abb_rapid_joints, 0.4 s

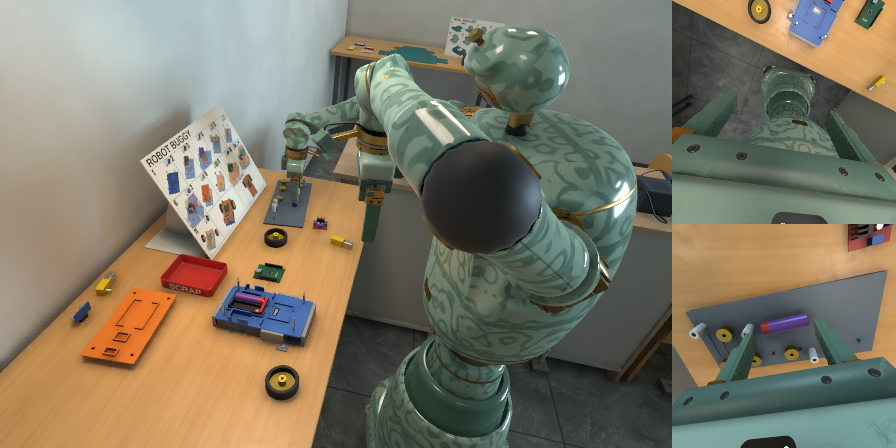R joints 88 67 -96 85 -119 88 -6, 492 -456 50, 0 0 -100, 2 100 0, 73. L joints 142 33 -98 121 161 -104 117, 333 102 350, 0 0 -100, 0 -100 0, 110. Torso joints 296. Base. Camera 413 679 728, -4 -82 -57, -100 -1 9
T_ROB_R: MoveAbsJ [87.5,66.9,-95.7,85.1,-119.0,87.6,-5.8], vmax, fine, tool0;
T_ROB_R: g_MoveTo 72.6;
T_ROB_L: MoveAbsJ [141.9,33.0,-98.0,121.4,161.4,-103.9,117.0], vmax, fine, tool0;
T_ROB_L: g_MoveTo 110.0;
Set_torso [295.7];
Set_base [0.0,0.0,0.0];

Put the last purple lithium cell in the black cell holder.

T_ROB_R: MoveAbsJ [84.6,65.6,-95.7,83.0,-118.1,84.1,-5.8], vmax, fine, tool0;
T_ROB_L: MoveAbsJ [141.7,32.5,-98.1,120.8,161.4,-103.9,116.9], vmax, fine, tool0;
Set_base [0.1,0.1,0.0];
